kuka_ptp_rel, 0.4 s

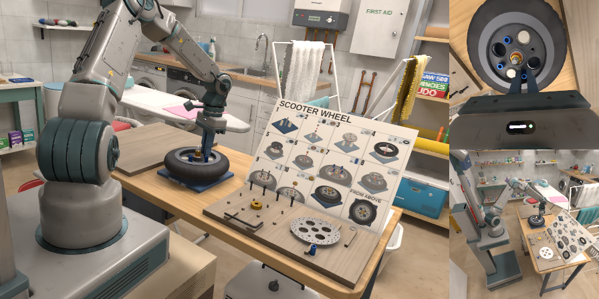R joints -33 45 -40 96 35 58 4, 579 61 81, -9 4 -99, 42 91 0, 11. Torso joints 551. Base. Camera -304 -490 482, 82 45 -35, 51 -85 10

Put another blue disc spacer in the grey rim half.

PTP_REL {A1 -3.16, A2 -1.16, A3 -1.72, A4 3.62, A5 0.58, A6 -5.48, A7 -0.10}
GRIP(0.0)
